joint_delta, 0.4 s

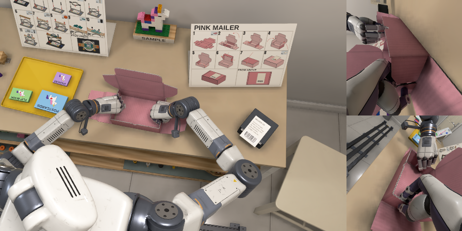R joints 46 40 -69 93 84 -55 -51, 484 -99 47, 3 1 -100, 2 100 1, 0, tips 14 37 123, 23 49 125, 6 50 125, -10 42 56, -22 42 51. L joints 10 30 -34 100 47 -37 -77, 539 107 25, 70 0 -71, -4 100 -3, 0, tips 17 -36 106, 20 -50 106, 6 -45 62, -10 -43 56, -22 -42 51. Torso joints 753. Base. Camera 48 -254 1330, 34 8 -94, 23 -97 0

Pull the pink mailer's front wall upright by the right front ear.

R500496499493498501498501t506534482i495483491m499483489r500500500l500500500 L451480504476434613450500t504479487i504517488m500500500r500501500l501500500 T499
